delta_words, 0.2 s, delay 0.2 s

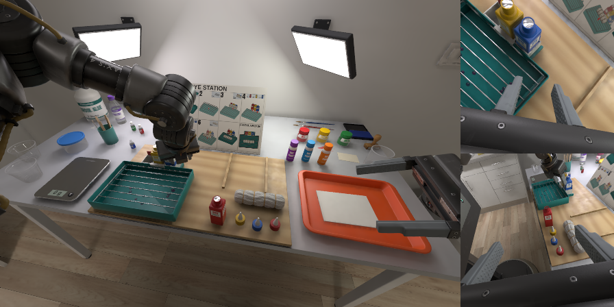R 251 259 194, -88 42 23, 24 -3 97, 110. L -165 402 447, -18 87 47, 93 0 36, 46. Camera 560, 0 65 76, 100 0 0

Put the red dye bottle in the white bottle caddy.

R right 0 L right 63 up 5 near 73 ccw 1
